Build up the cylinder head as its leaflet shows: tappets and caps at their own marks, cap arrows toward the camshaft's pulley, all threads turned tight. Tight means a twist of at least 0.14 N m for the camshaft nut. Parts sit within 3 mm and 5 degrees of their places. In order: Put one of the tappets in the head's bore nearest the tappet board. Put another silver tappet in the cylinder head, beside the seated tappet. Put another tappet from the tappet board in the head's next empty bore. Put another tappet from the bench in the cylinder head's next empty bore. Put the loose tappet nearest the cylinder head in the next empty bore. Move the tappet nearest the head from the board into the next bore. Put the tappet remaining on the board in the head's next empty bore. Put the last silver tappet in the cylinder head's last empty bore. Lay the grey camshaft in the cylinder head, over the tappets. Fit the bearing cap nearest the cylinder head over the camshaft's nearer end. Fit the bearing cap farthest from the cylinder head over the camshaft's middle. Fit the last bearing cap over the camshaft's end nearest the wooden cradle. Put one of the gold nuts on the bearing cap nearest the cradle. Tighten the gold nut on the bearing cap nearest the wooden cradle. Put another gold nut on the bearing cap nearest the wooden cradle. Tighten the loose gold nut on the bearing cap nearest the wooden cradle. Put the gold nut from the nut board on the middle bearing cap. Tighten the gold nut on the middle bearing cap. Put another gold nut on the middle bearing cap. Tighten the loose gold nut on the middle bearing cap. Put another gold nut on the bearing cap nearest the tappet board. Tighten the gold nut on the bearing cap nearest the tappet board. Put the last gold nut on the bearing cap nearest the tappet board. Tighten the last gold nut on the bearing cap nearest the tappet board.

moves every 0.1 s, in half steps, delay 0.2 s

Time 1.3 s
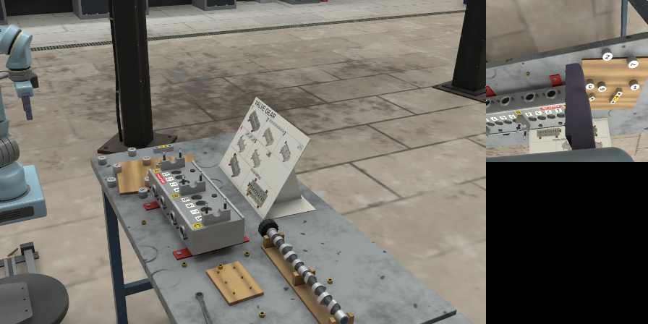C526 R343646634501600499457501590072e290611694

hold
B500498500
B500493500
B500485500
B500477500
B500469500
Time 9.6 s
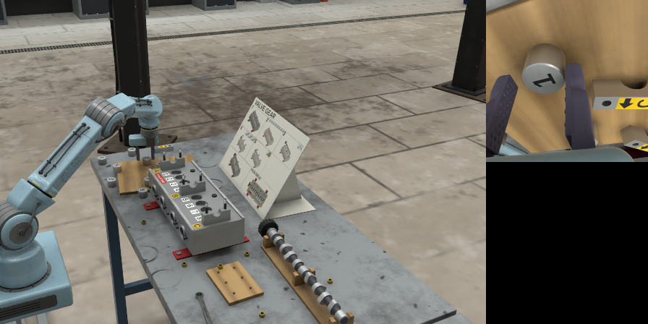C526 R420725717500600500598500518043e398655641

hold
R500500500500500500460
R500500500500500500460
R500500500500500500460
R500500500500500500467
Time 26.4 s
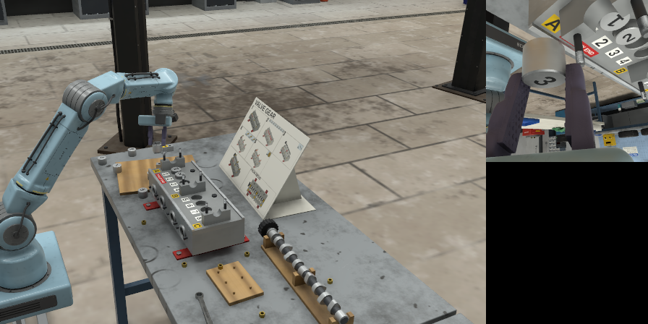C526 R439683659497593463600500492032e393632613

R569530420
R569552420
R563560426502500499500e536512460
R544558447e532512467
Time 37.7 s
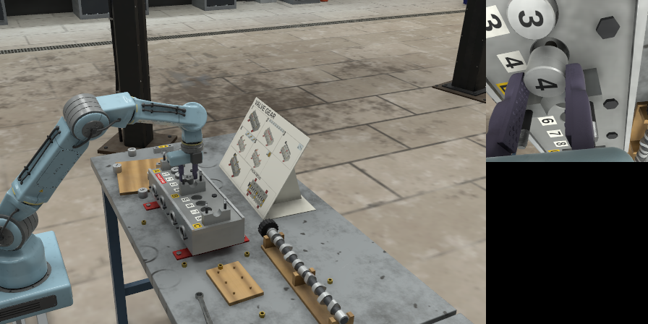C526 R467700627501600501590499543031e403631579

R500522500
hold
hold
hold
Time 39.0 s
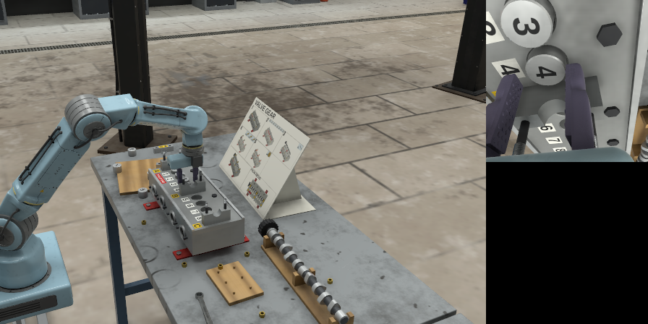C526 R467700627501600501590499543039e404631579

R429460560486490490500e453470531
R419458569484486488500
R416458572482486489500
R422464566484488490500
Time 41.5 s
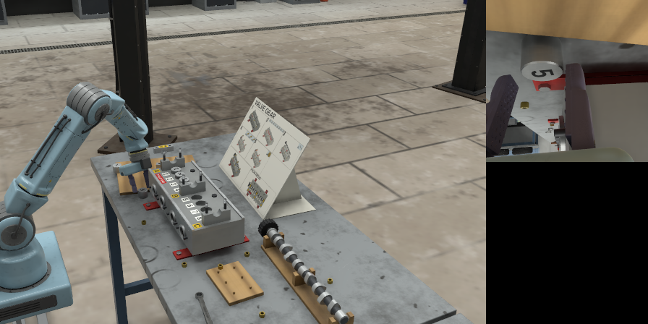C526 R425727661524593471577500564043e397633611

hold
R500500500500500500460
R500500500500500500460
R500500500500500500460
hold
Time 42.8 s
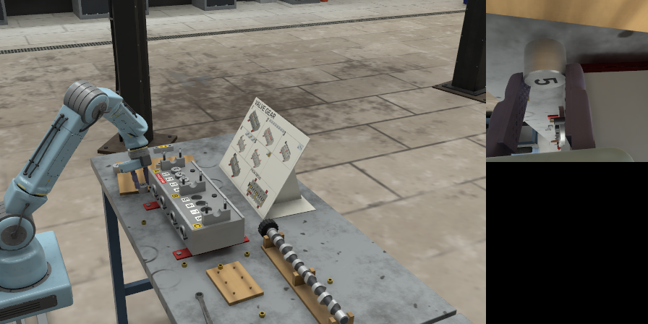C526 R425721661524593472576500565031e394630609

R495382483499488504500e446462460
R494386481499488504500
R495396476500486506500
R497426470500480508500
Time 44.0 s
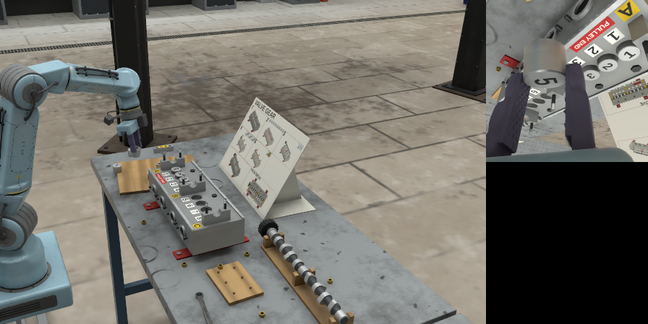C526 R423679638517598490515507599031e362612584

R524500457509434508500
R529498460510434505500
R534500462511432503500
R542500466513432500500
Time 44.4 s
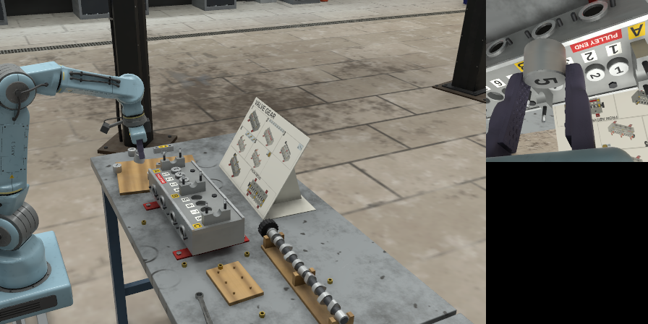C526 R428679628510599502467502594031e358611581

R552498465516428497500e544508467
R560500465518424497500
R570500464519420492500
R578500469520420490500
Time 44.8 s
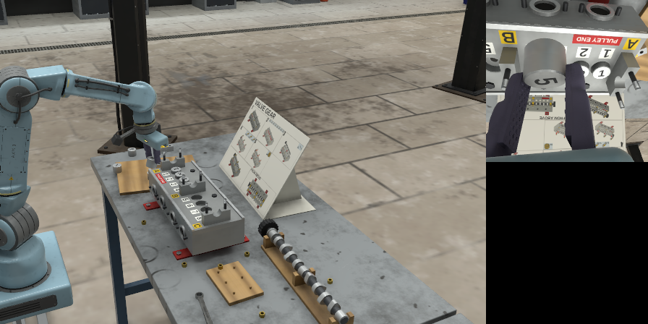C526 R437678620505599515424494565031e363612576

R587502469521424487500
R594512471521430485500
R574544481515450489500
R550572493510470493500
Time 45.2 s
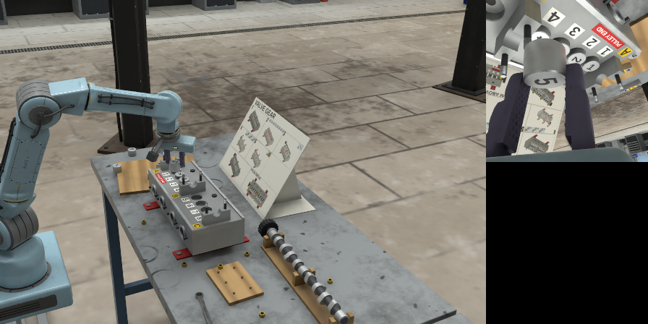C526 R454678613498595530401495509031e382619564

R527578498505486494500
R508568500501496497500
R498544501
R500516500
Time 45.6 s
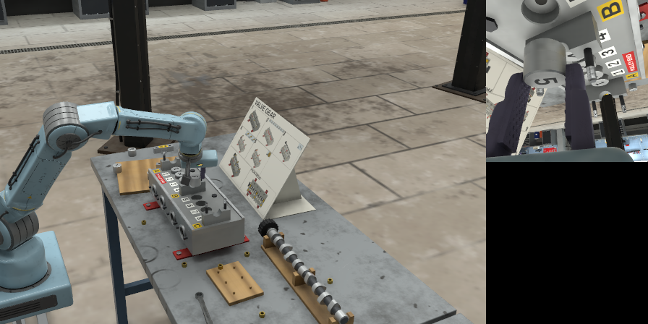C526 R466691610494593537402501483031e397629556

hold
hold
R500514500
R501528502
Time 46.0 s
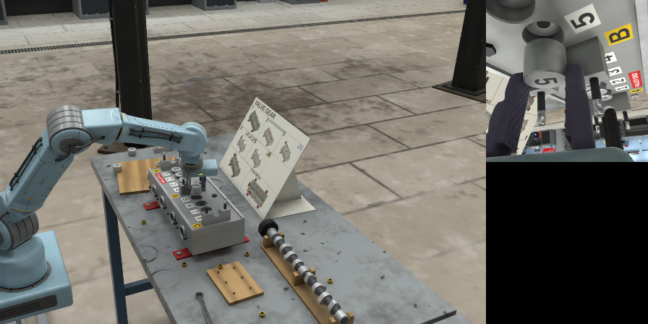C526 R466697610495593537402501483031e399630555

R503534501e515514489
R500530500
R499518498
hold
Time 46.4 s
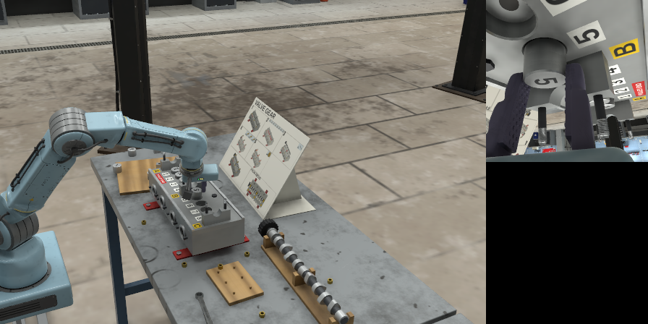C526 R467702610495593537402501483031e401632554

hold
R500500500
R500500500500498500510
R500500500500498500508
R500500500500500500500
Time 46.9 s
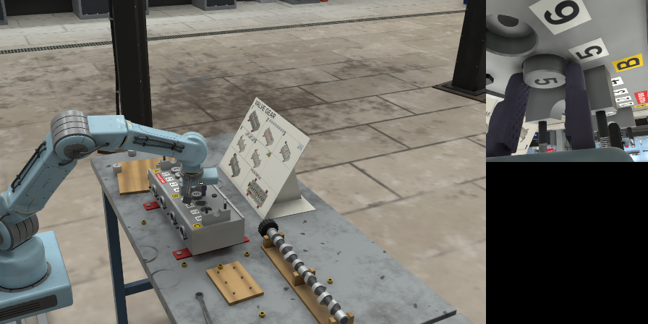C526 R467704610495593537401501483031e402633553

hold
R500496500
R498472501
R496446499
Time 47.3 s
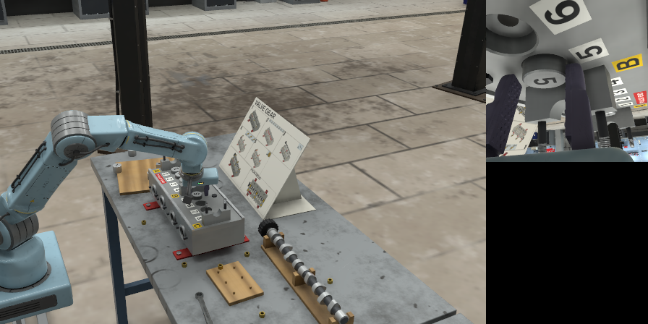C526 R467704610495593537402501482040e402633553

R495428504
R493422513498502501500
R480436531496504499500
R466456552492504500500
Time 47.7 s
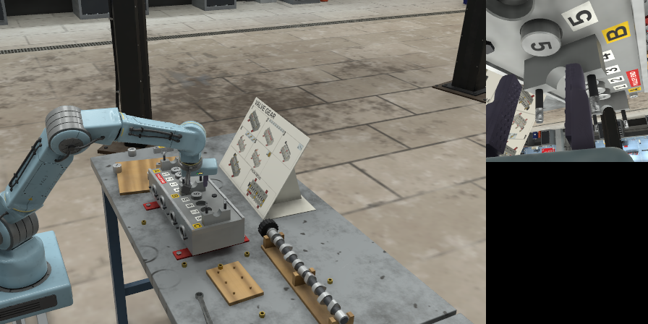C526 R466694610495593537402501482040e398630555

R454476573488506502500
R446490588486508502500
R438498597485510500500
R441502594485510500500
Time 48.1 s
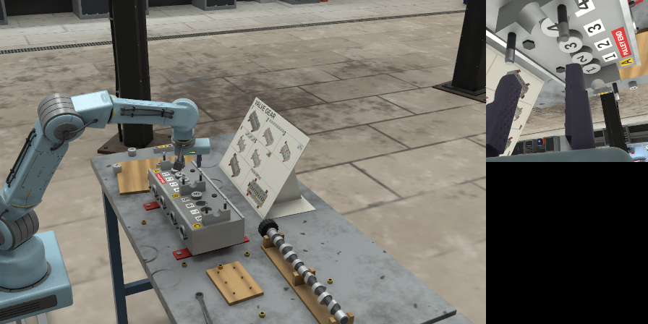C526 R459684621496595532401500486040e392624563

R441500594485508500500
R439502594485508500500
R440508592485510500500
R442518591485510500500e509510556
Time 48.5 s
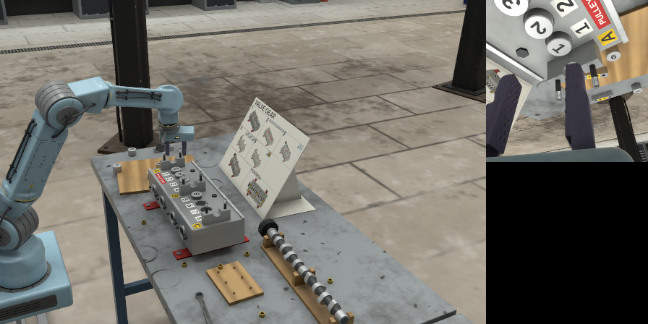C526 R446683642497598522400498493040e388621577

R446538588487508500500e518516557
R449556579489506497500e520520559
R454572569489506499500
R457584564489506499500
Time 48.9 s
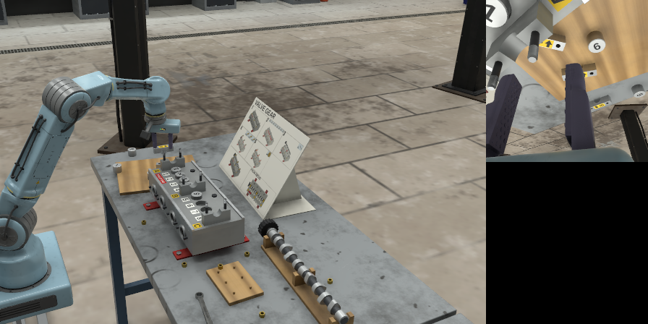C526 R433688662498599512400498500040e390623589

R462586560491506499500
R463582556493506498500
R470570545493506498500
R475552535494504500500
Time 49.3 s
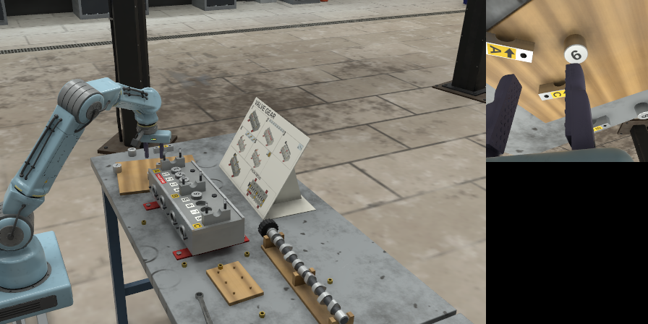C526 R424705676499600504400499505040e395629603

R487526519
R497508505
hold
hold
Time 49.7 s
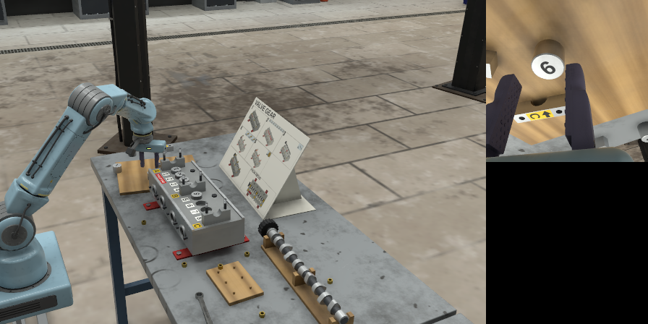C526 R419717684500600500400500508040e397634612

R505516515499526498503
R509532529499548498500
R507542523500536500500
R505538509500518500500
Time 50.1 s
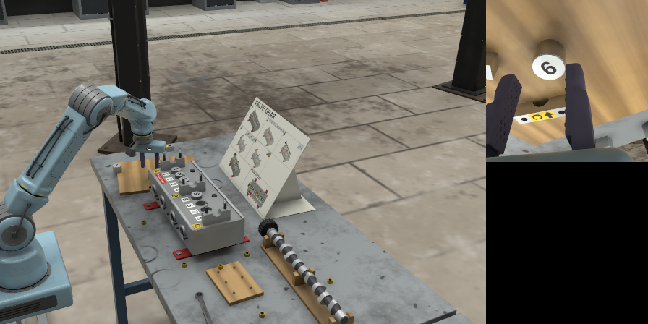C526 R419718685500600500401500516040e397635614

R501524502
hold
hold
hold
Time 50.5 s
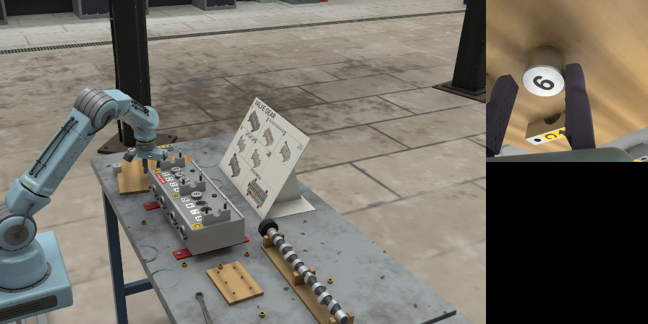C526 R420726688500600499406500534043e399639619

R502500499500500500460
R500500500500500500460
R500500500500500500460
R500500500500500500465
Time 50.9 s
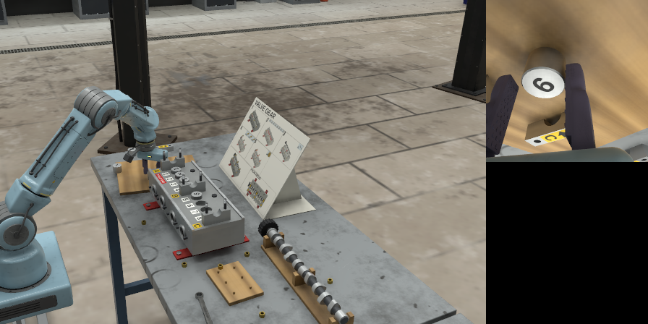C526 R420726688500600500406500534040e399639619

hold
hold
R500496500
R503476497
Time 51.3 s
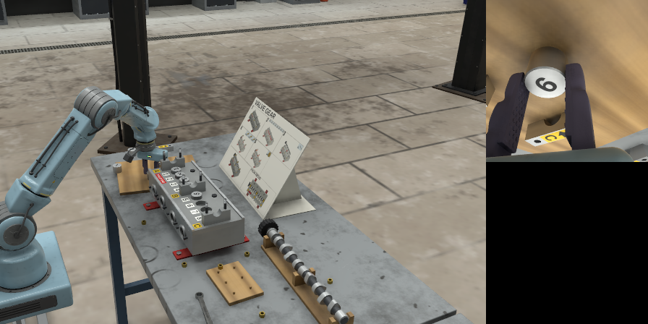C526 R420726688500600500406500534031e399639619

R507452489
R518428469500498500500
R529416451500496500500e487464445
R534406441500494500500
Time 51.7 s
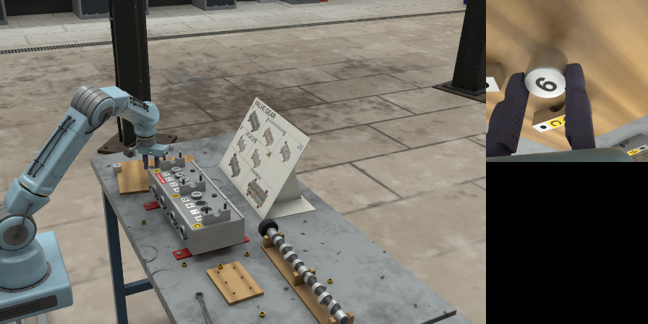C526 R421719686500600500406500534031e397636617

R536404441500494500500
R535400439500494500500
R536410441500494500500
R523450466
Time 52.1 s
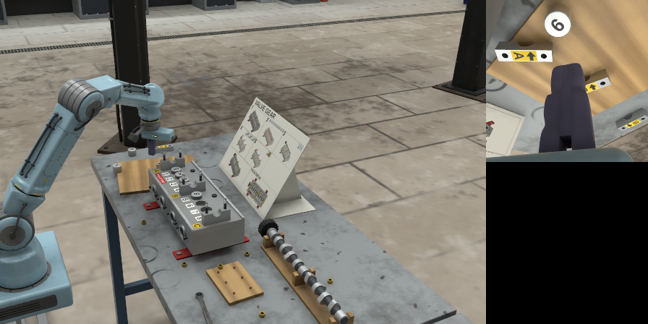C526 R429698674501600500405501530000e393628605

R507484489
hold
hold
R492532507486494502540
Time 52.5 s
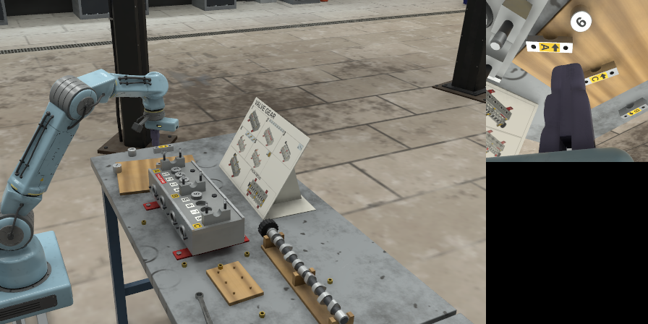C526 R433688667501600500404501528000e390625599

R484566515472486504540
R477594526460480506540
R474600525454480508538
R478590524461482508500
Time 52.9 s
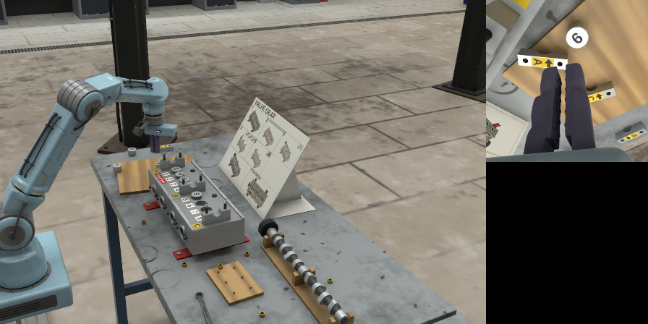C526 R430698670499599486402502521011e393628605

R484568517471486507500
R490534507484492503500
R497510503494498502500
hold
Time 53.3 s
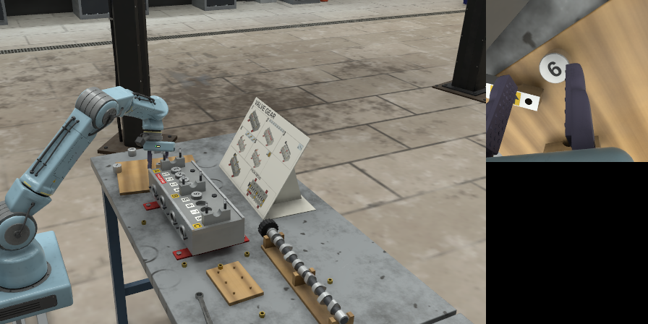C526 R426715674497592460400500509043e399640622

R500500500500500500500
R500502500500502500500
R499512503500518500500
R502524506500534500500
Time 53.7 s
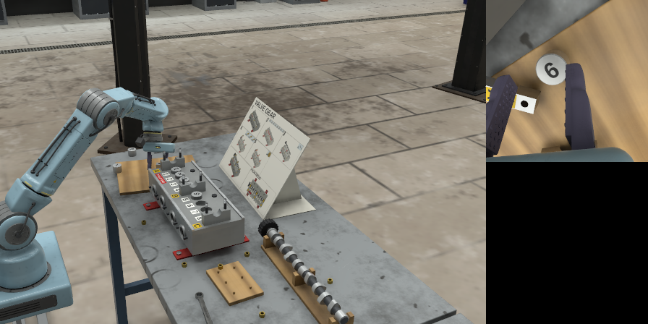C526 R426715674496591459400500509043e399642624

R502528508500534500500
R502526506500526500500
R501528502500516500500
R502530499
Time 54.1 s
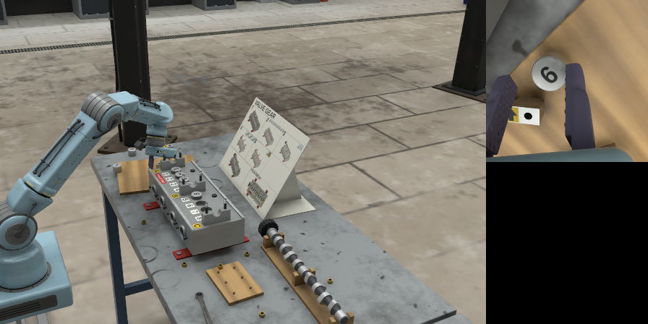C526 R426720675488591461404500529043e401645625

R500518500
hold
R500500500
hold
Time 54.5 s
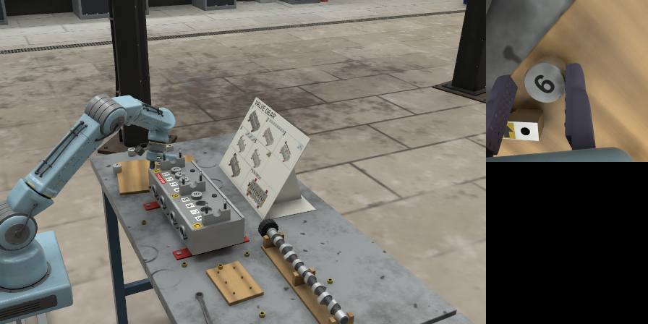C526 R426725675486591462406500534043e403647626

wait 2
R500500500500500500460
R500500500500500500460
R500500500500500500460e505502496
R500500500500500500464e505502496
Re502502499
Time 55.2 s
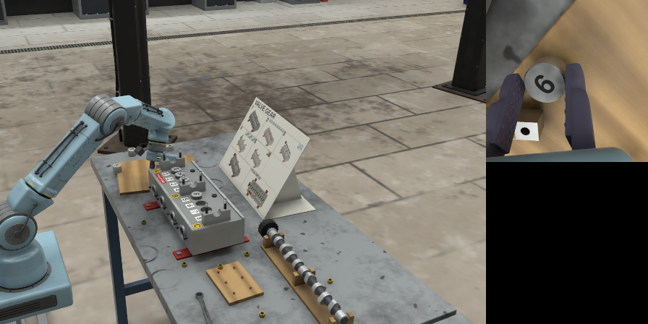C526 R426725675486591462406500534032e403647626

hold
R501484497
R503456495
R509426487500498500500
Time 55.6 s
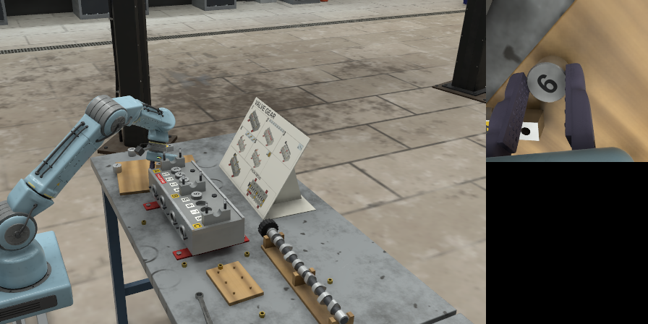C526 R426724675486591462406500534031e404647626

R516408476500494500500
R522394468500494500500
R520392464500494500500
R520394464500492500500
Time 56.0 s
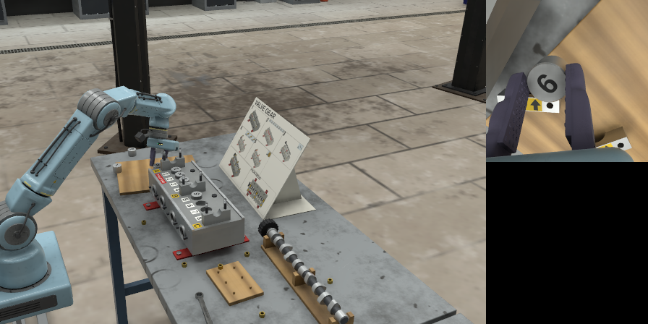C526 R429708671487591462405500531031e400641622

R524396461500492500500
R531414451500490500500
R541442431500486500500
R551470413500482500500e499476444
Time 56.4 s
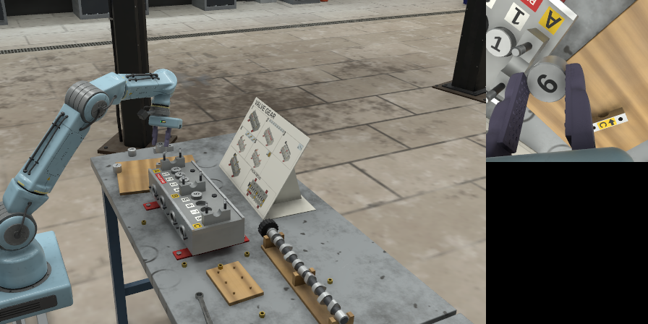C526 R434684663490592462403500526031e394634616

R556488403500482500500
R557498401499482498500
R559500400501480497500
R559500400502480499500
